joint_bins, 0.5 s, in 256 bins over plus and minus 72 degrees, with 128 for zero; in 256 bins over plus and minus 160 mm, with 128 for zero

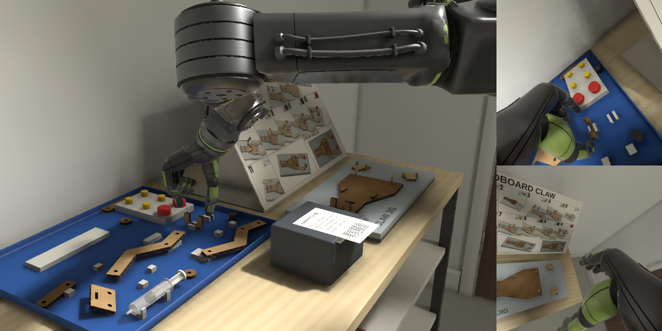R joints 113 8 -79 100 -102 101 -90, 422 61 361, 0 0 -100, 100 0 0, 96, tips 15 -12 123, 21 106 124, 4 106 125, -13 107 122, -28 104 102. L joints 97 82 -122 105 43 -56 86, 443 500 54, 0 0 -100, -75 -66 0, 32, tips 15 -14 124, 14 -79 125, 7 -43 74, -10 -40 66, -21 -39 59. Torso joints 417. Base. Camera -465 675 450, 90 -28 -33, -29 -96 0

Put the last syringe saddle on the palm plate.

128 128 128 128 128 128 128 255 128 128 128 128 128 128 128 128 128 128 128 128 128 128 128 121 124 126 124 123 133 136 86 128 128 128 128 128 128 128 128 128 128 128 128 128 128 128 128 128 128 128
